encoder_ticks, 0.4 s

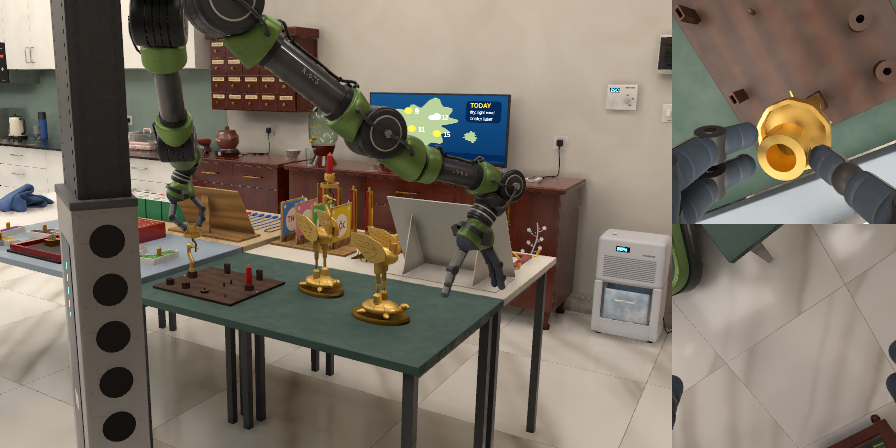R joints 4 46 29 -3 -115 -4, 629 -259 931, 0 0 -100, 100 0 0, 126, tips 0 -75 146, 12 74 147, -12 74 147. L joints 68 31 55 -24 -92 -76, 285 747 913, 26 -4 -96, -95 14 -26, 32, tips 0 24 144, 12 -25 146, -12 -25 147. Torso joints 768. Base. Camera -312 -1371 1377, 46 86 -21, 88 -47 1
2089,2575,2379,2019,735,2004,126,0,-75,146,12,74,147,-12,74,147,2821,2400,2679,1776,998,1185,32,0,24,144,12,-25,146,-12,-25,147,768,0,0,2048

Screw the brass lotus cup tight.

2089,2575,2379,2019,735,2004,126,0,-75,146,12,74,147,-12,74,147,2827,2416,2652,1961,805,1839,32,0,24,144,12,-25,146,-12,-25,147,768,0,0,2048
